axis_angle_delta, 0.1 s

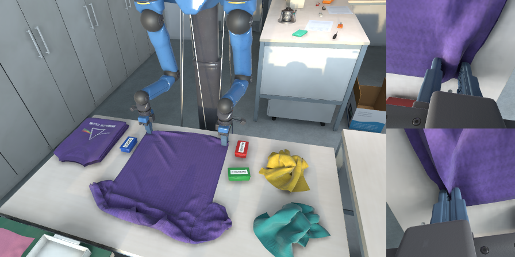R 291 -240 815, 0 0 -100, 100 0 0, 4. L 280 196 815, 1 0 -100, -100 0 -1, 25. Base. Camera 1247 420 1713, -72 -30 -63, -32 95 -8

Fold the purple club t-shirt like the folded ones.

right position: 0.0 0.0 -0.2; gripper: 0.6
left position: 0.3 0.0 -0.3; gripper: 1.5
base: 0.0 0.0 0.0
